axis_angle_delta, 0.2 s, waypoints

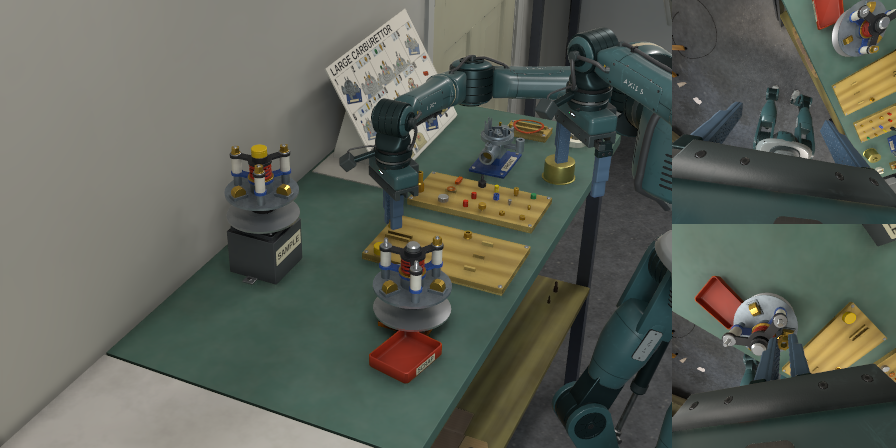R 566 -160 203, -1 0 -100, 12 -99 0, 14. L 340 93 393, 0 0 -100, 0 -100 0, 110. Base. Camera 1136 1393 1198, -24 -82 -52, -96 29 -2

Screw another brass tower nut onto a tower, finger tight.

right position: 1.4 0.4 0.3; rotation: -0.06 -0.09 0.99 6.5; gripper: 0.8
left position: 0.0 0.0 0.0
base: 0.0 0.0 0.0
